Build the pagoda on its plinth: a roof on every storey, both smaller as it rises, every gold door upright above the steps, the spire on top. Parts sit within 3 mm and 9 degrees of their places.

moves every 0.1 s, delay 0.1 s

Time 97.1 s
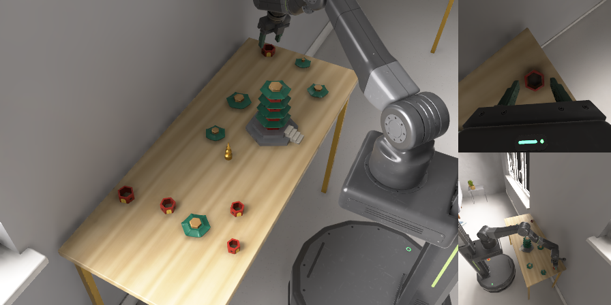C548 R538777643489598518586500551064e566671556

hold
hold
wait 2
R500498498
hold
hold
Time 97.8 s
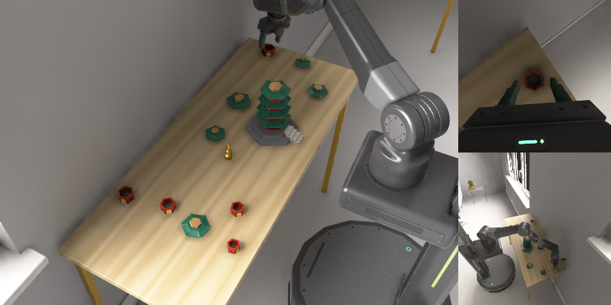C548 R538777643489598518586500551064e566670556

hold
R500504499
R500510499
R500515499
R500515499
R500513498
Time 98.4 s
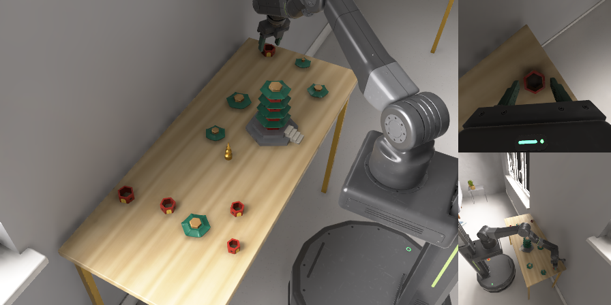C548 R538782643489598518586500551064e566674557

R500508499
R500503499
hold
R501499499500500501477
hold
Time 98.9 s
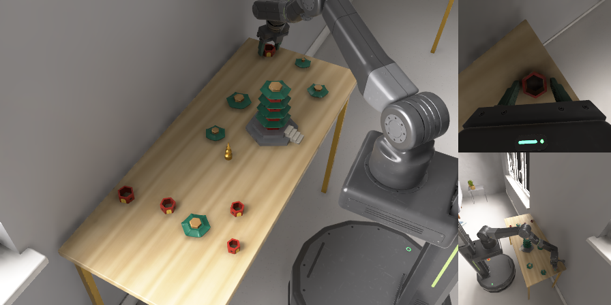C548 R538785643489598518586500551064e566676558

hold
hold
hold
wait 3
R500497498501500500492
R500493496
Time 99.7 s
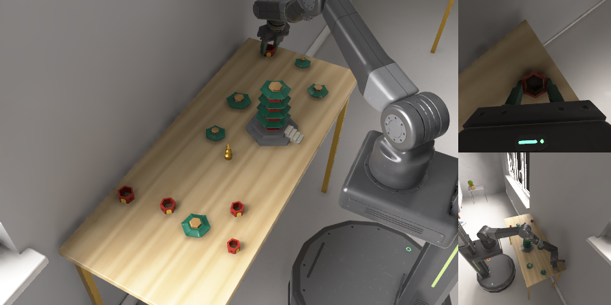C548 R538785643488598518586501551045e566675558

R500486490500497500500
R500480481500494500500
R499476470500491500500
R499473460500489500500
R499472454500487499500
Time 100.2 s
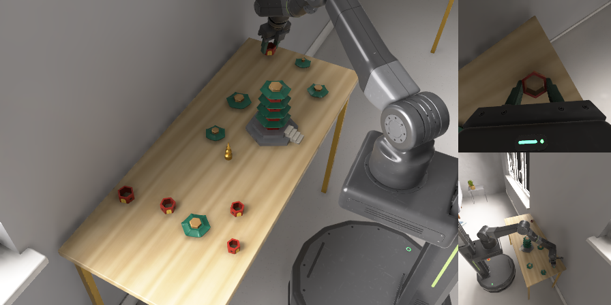C548 R538777633486597518580500560045e566659551

R500473452499486499500
R499474451499486500500
R499473451499486500500
R499473451500486500500
R499473451500486500500
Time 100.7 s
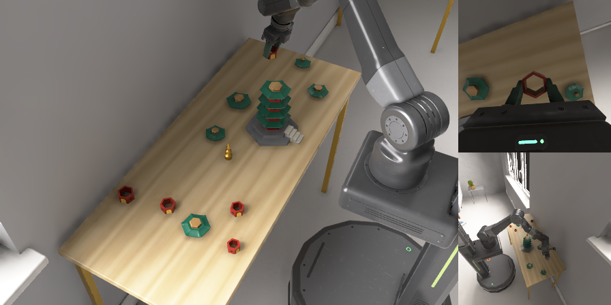C548 R537763608483598514563500578045e569638536

R500473451499486500500
R499473451499486500500
R499473452500486500500
R499473451500485500500
R500474451499485500500
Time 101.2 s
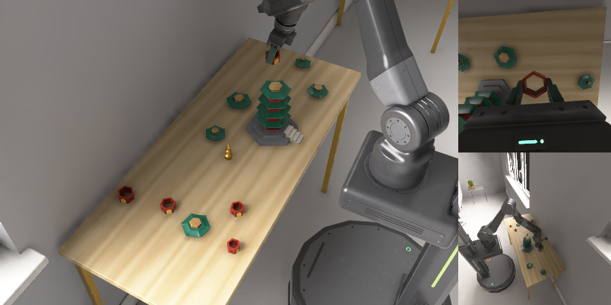C548 R537749583480597509540500591045e574621518

R500474451499486500500
R499473451500486500500
R499474451500486500500
R500477451499486500500
R500482452499487500500
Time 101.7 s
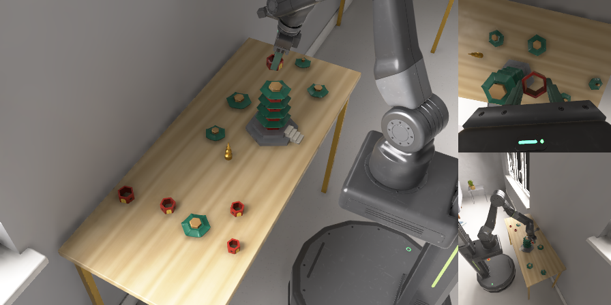C548 R537735557478598504515500599045e582609498

R500491458500488500500
R500500465500490500500
R499506478499494500500
R500509489
R500508496500499500500
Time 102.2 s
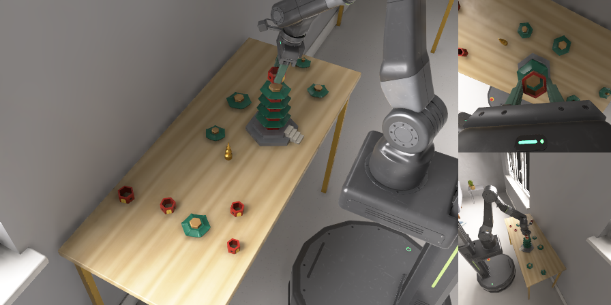C548 R536734539478598499498500600045e584606491

R501505498
R501502499500500500500
R500500500
hold
hold
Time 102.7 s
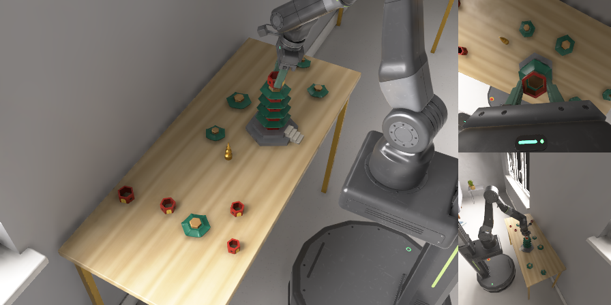C548 R536736539478598499498500600045e583606491

hold
hold
R501500500
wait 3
R501502499
R501506499
R501509500
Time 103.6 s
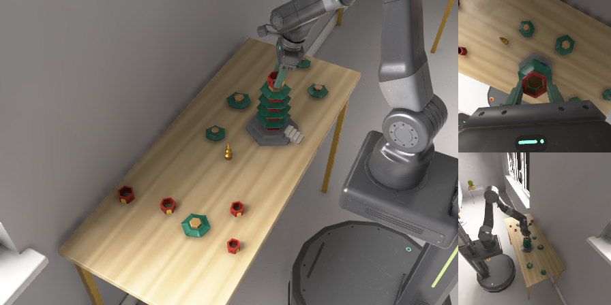C548 R537737539478598499498500600045e582607492

R500509500
R500508499
R500506499
hold
hold
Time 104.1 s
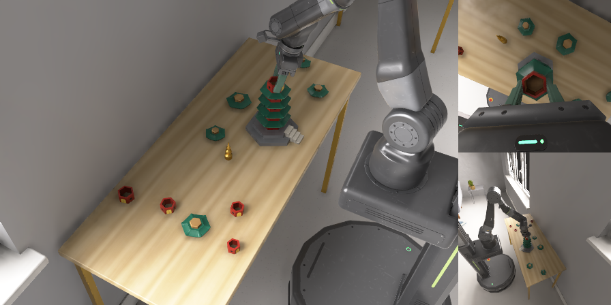C548 R536741539478598499498500600045e580608494

R501500500500500500515
hold
hold
hold
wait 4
R500497499
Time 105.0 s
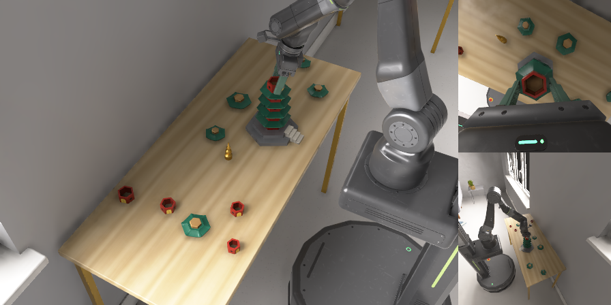C548 R537741539478598499498501600060e580608494

R500493499
R499485501
R497480504500501499490
R492480511500503498500
R485484519500504497500
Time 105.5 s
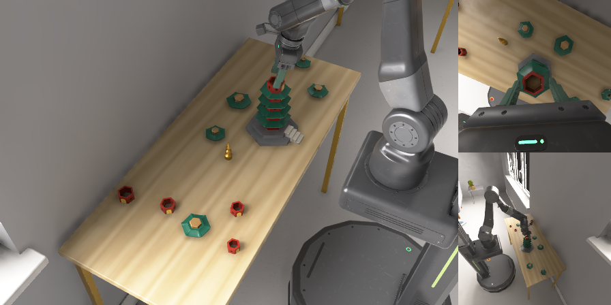C548 R535733541480598499500501600060e583606492

R477492528500506495500
R472501534500508494500
R471510535500508493500
R472515535500508493500
R473520534500508493500
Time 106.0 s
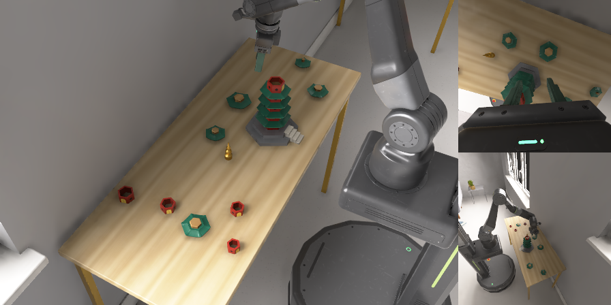C548 R521735558491600501513500599050e569616503

R474523532499508494500
R478528526499507495500
R484532520500505497500
R491537512500503498500
R496541505
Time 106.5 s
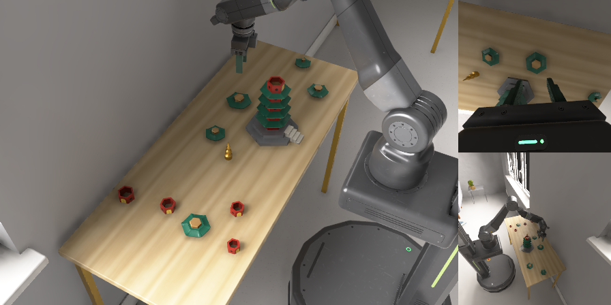C548 R510751571500600499523501597050e553632516

R499544501501501500500
R500544500
R500540499
R500533499
R501521499
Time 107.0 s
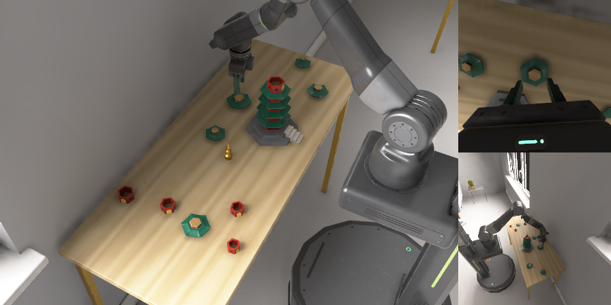C548 R510773572500600500524500597050e545645522

R501511499
R501504499
R500501499
hold
hold
R501507499
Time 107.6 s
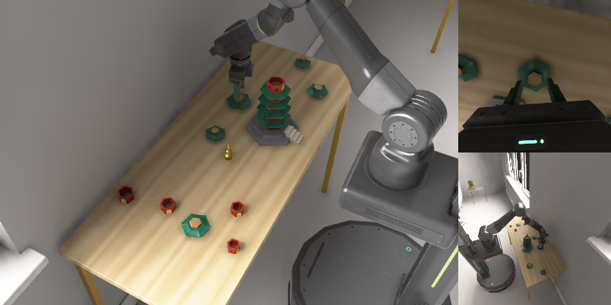C548 R510777572500600500524500597050e544647523

R501515500
R501516500
R500511499
R500505499
hold
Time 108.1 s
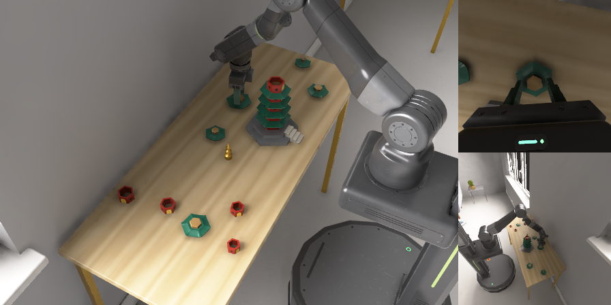C548 R510783572500600500524500597050e542651524

hold
R501499499500500500477
hold
hold
hold
hold
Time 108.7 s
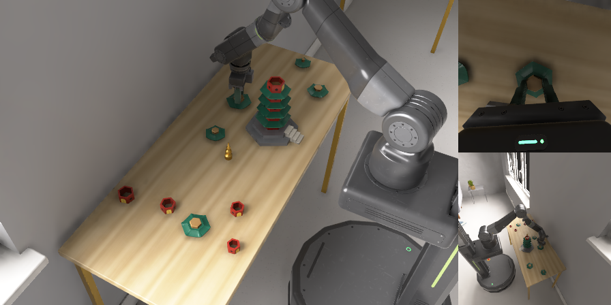C548 R510783572500600500524500597032e542651525

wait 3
R500496500500500500492
R500492500
R501483499
R503474497500499500500
R505463493500498500500
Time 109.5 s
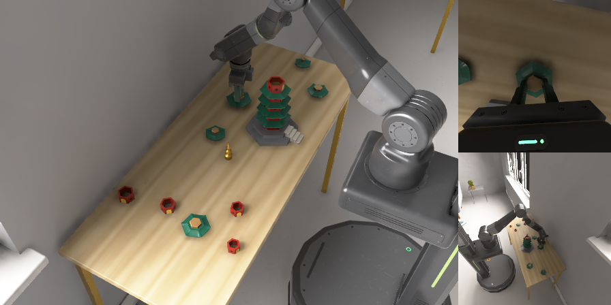C548 R510778572500600500524500597032e544647523

R508457489500497500500
R511453486500496500500
R514452483500495500500
R515452481500494500500
R516452480500494500500
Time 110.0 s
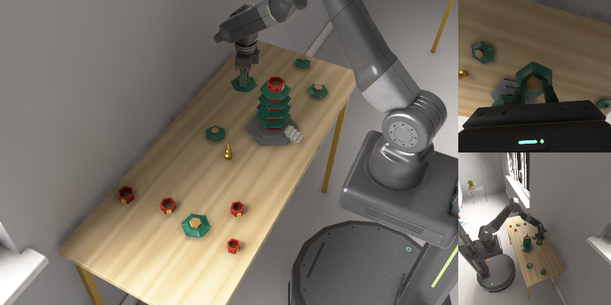C548 R515755565499600500517500599032e556628512

R515452481500495499500
R516452481499495499500
R517456479499494500500
R519462476500494500500
R523473471500495500500
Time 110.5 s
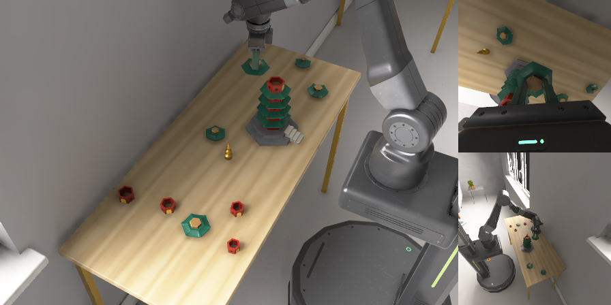C548 R524731555499600500506500600032e572612498

R526484468500495500500
R525495470500495500500
R522503474500496499500
R514509483
R507510491499499500500
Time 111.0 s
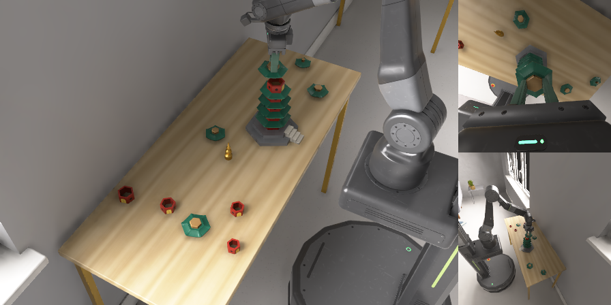C548 R536726540500600501498499600032e582606488

R503508497
R502505499
hold
hold
hold
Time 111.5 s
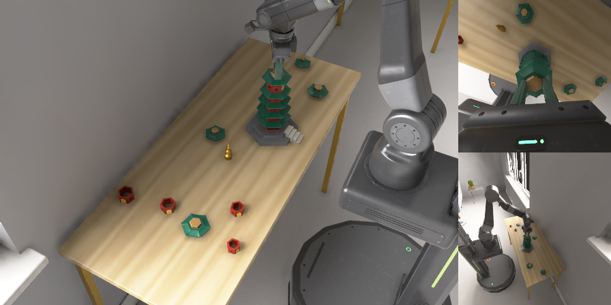C548 R537730539500600500498500600032e581606489

R500501500
R500504500
R500507499
R500508499
R500506499
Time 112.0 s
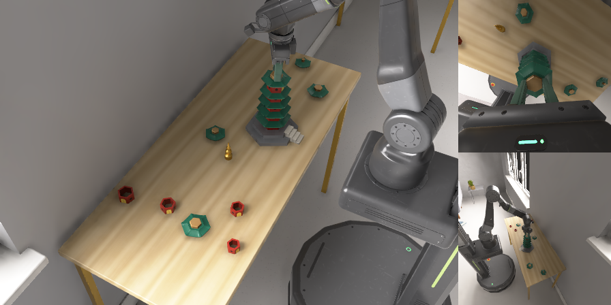C548 R536732539500600500498500600032e579607490

R501504500
R501502500
hold
hold
R501500499500500500515
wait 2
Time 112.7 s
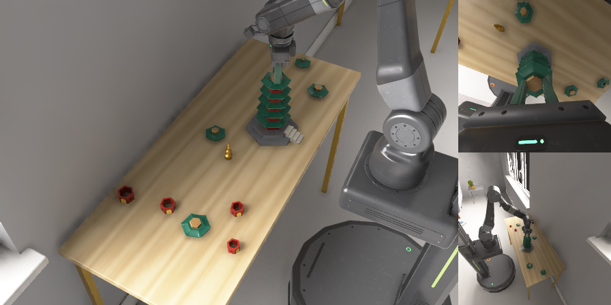C548 R537734539500600500498500600039e578608491

hold
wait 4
R500497499
R499493499
R495488496
R490486492501501500514
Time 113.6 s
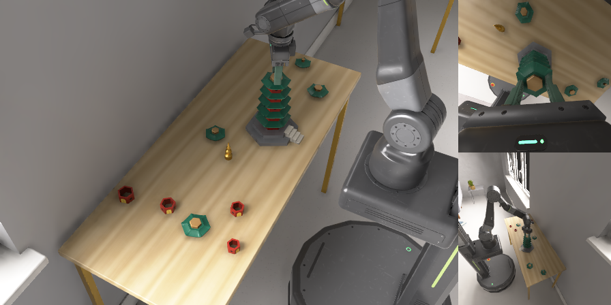C548 R536732539500600500498500600047e579607489

R479488485
R469492479500502500500
R461500474499503500500
R457507472500503500500
R456513471500503500500
